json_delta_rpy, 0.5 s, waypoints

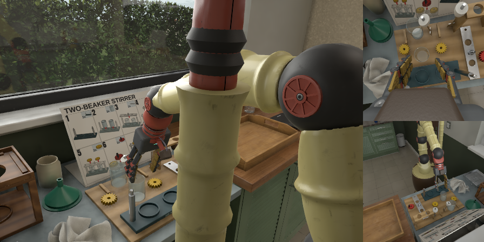R 532 177 136, 36 14 -92, 35 -94 -1, 69. Base. Camera -194 260 601, 89 -25 -38, -25 -97 4

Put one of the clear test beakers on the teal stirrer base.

{"arm": {"position": {"x": 11.6, "y": 9.5, "z": -30.9}, "rotation": {"roll": -0.4, "pitch": 0.4, "yaw": 0.0}}, "base": {"forward": 0.2, "left": 0.1, "turn_left": 0.0}}
